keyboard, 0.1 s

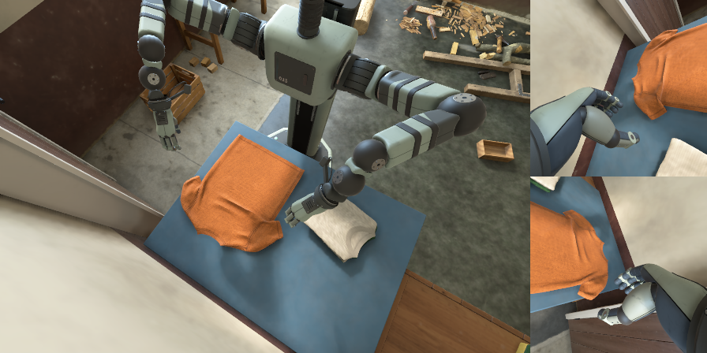R -323 707 425, -1 100 0, 8 0 -100, 49, tips 12 8 105, 18 70 105, 3 70 105, -11 71 102. L 70 705 172, 0 100 0, 91 0 41, 50, tips 12 -8 105, 18 -70 105, 3 -70 105, -11 -71 102. Base. Camera 1748, -4 93 37, 100 5 0

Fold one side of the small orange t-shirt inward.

R> a2 f1 s1 L> a2 f1 s1
